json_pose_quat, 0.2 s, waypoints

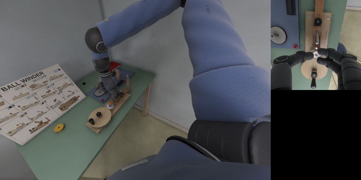R 567 -78 110, 0 1 -100, -84 -54 0, 9, tips 0 -17 159, 15 14 160, -15 14 160. Base. Camera 129 -41 577, 63 -32 -70, -45 -89 0
{"arm": {"position": [0.567, -0.078, 0.110], "rotation": [0.002, -0.878, 0.479, 0.003], "gripper": 0.009, "thumb": [0.000, -0.017, 0.159], "index": [0.015, 0.014, 0.160], "middle": [-0.015, 0.014, 0.160]}, "base": [0.000, 0.000, 0.000]}

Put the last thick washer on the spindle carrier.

{"arm": {"position": [0.572, -0.086, 0.101], "rotation": [0.011, -0.878, 0.479, 0.004], "gripper": 0.000, "thumb": [0.000, -0.015, 0.157], "index": [0.015, 0.012, 0.159], "middle": [-0.015, 0.012, 0.159]}}
